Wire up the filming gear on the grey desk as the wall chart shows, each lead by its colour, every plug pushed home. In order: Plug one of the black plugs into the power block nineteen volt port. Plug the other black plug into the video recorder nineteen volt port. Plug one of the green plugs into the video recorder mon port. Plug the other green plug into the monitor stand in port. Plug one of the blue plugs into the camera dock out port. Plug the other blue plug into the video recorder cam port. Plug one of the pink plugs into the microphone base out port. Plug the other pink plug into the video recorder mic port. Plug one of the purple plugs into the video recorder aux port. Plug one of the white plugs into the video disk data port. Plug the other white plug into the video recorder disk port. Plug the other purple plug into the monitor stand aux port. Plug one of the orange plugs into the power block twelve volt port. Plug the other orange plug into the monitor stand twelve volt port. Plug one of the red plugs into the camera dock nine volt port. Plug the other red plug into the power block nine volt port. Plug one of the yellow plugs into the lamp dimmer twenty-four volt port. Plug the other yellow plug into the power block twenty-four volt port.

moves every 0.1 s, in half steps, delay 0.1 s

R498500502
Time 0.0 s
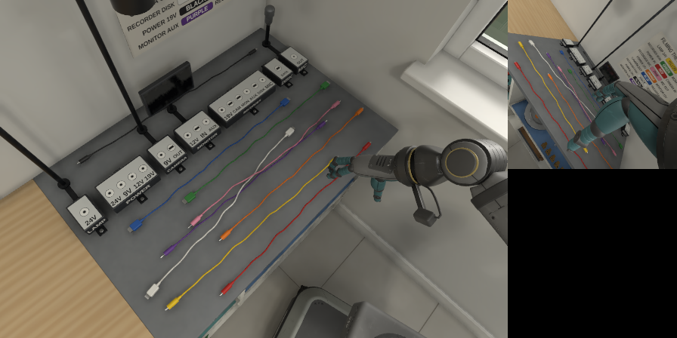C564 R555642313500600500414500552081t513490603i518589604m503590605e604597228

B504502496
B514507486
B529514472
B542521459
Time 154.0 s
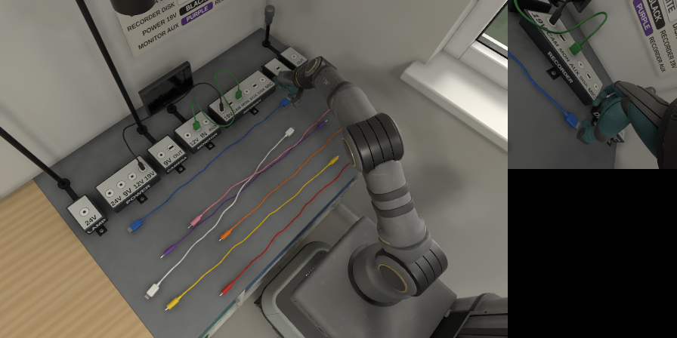C564 R533699416512599512430500571018t514518591i514560592m506537562e557620324

hold
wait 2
R500514500
R502532500500498500500
R502552500
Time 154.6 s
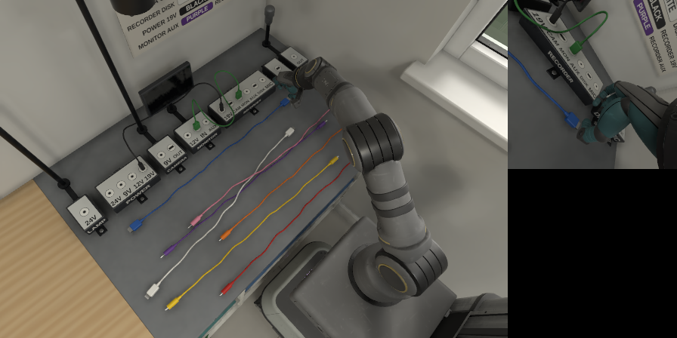C564 R533700416512598512430500572018t514518591i514560592m506537562e556620324

R504564500498496500500
R502564500
R502556500
R502544500
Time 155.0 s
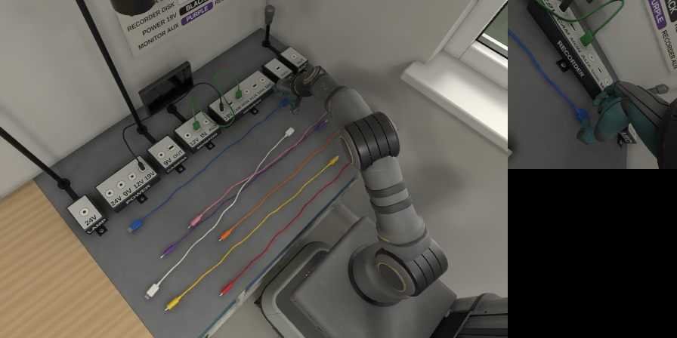C564 R533709416512599512429500570018t514518591i514560592m506537562e557623327

R500530500
R500518500
hold
hold
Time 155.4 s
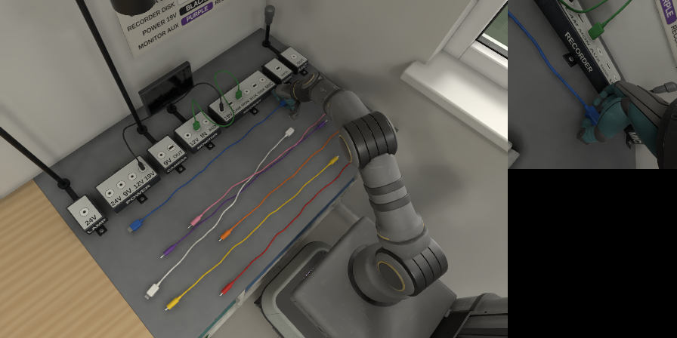C564 R533714416512599512429500570018t514518591i514560592m506537562e557625329

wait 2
Rt501505500i501495500
hold
Rt500505500i501495500
Ri501495500
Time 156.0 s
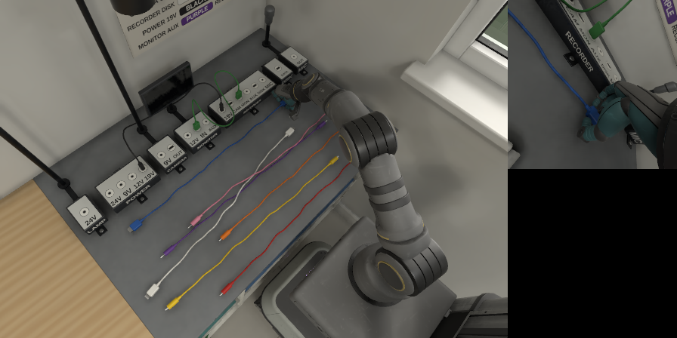C564 R533714416512599512429500570013t515521591i514557592m506537562e557626329

Ri501495500
Rt500502500i500495500
Rt500499499i500498499
Rt500502498i500497498m500500498
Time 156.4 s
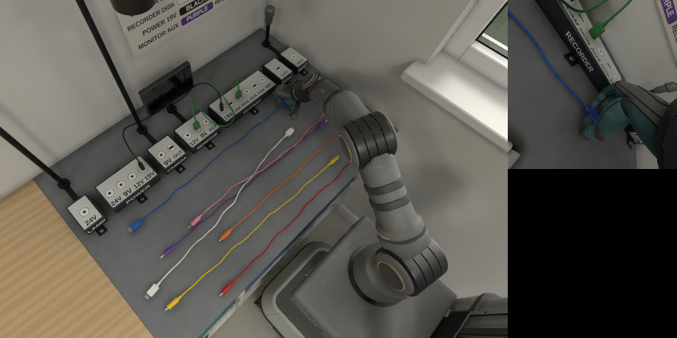C564 R533714416512599512429500570009t514523591i515553592m506537562e557626329

R500498500m500500497
R500492500t501505498i501496498
R500480500m500500497
R500466500t500503499m500500497
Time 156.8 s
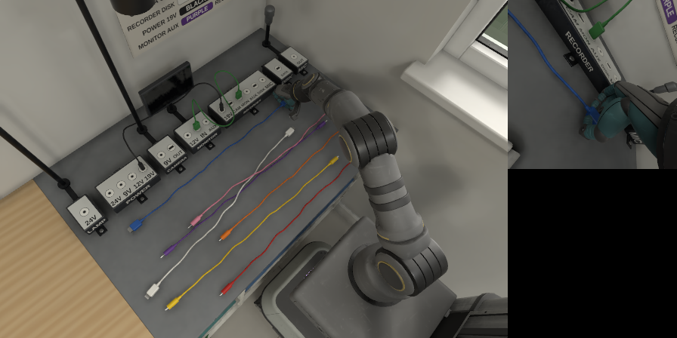C564 R533714416512599512429500570008t514524590i515552592m506537560e557626329

R500444500
R500420502m500500497
R500408500e502464472
R502406500
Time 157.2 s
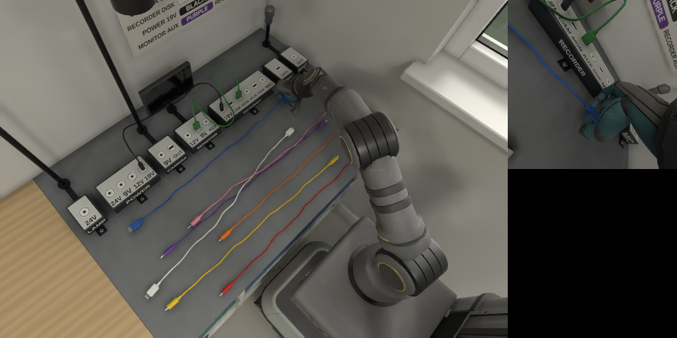C564 R533707416512599512429500570008t515524590i515552592m506537557e557623326

R502424500i500495498m500501498
R502446500
R500468502
hold
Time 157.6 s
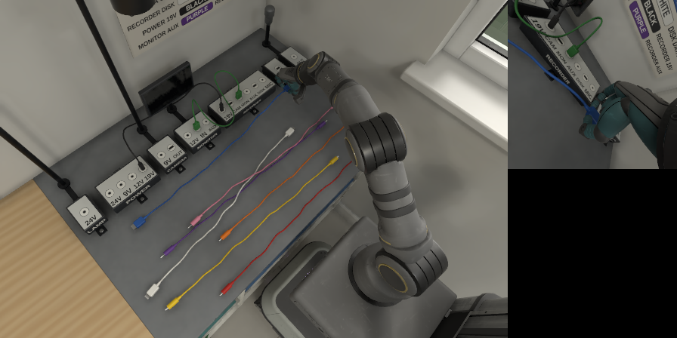C564 R533695416512599512429500570008t515524590i515552592m506537554e557618323

hold
hold
hold
R492486493500502502500t500505498i501493497m500500501
R483472487500502506500t501512495i503486493
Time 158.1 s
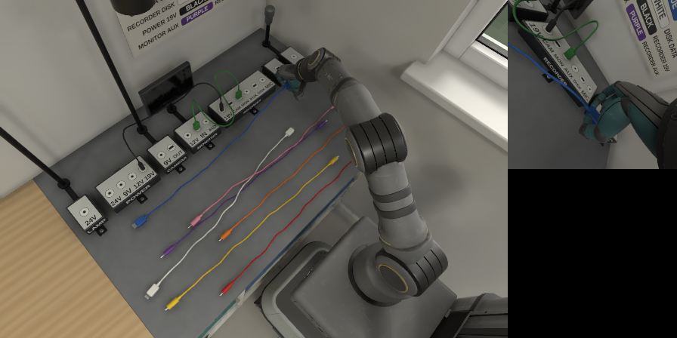C564 R533693417512599512429500570008t515524590i515552592m506538554e557618322

R474458480499506514500t502520489i505480486
R466452475496510524500t502523487i504478484
R460452469495514536500t503524486i502477483m500500499
R455456464493518544500m500500498
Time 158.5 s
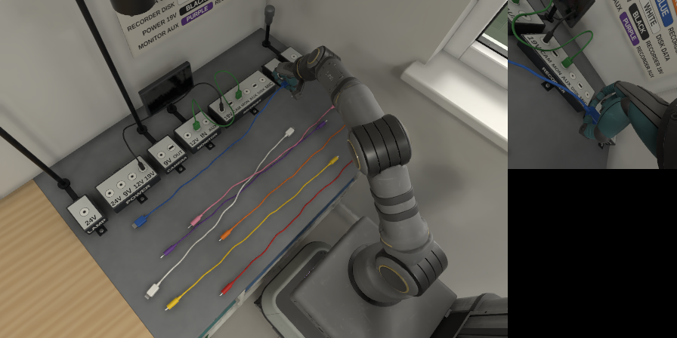C564 R530688414507599511431497572008t514524591i516552592m506538555e557615320

R451462462492518548500
R451470462490520549500
R453480464490522549500
R457486464488522549500
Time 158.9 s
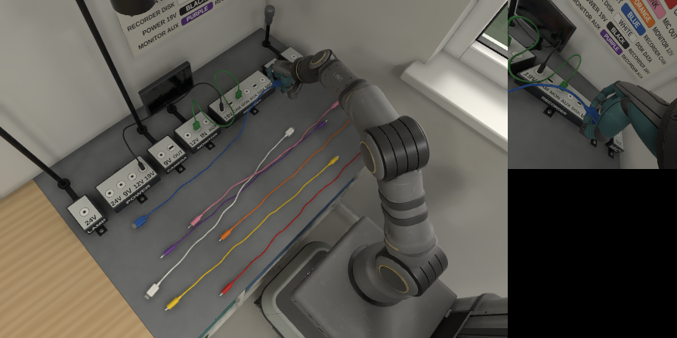C564 R522682409485599508440484578008t514524591i516552593m506538553e561610315

R460492467488522549500
R462494469488522547500
R464498471488524547500
R464498471488524547500
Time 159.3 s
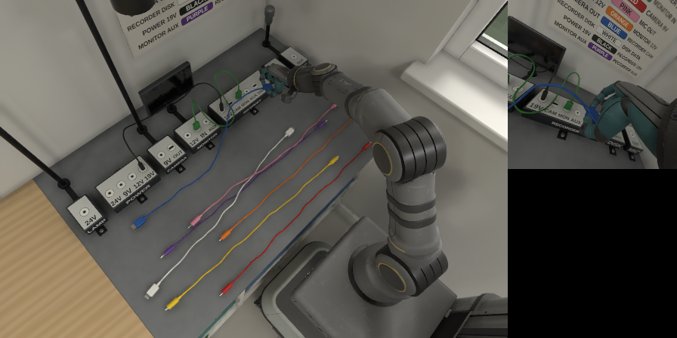C564 R515680404461592506455475586008t515524591i516552593m506538553e565607313

R466502471486526547500
R466502471486526547500
R468502473484526547500
R466502473484526547500
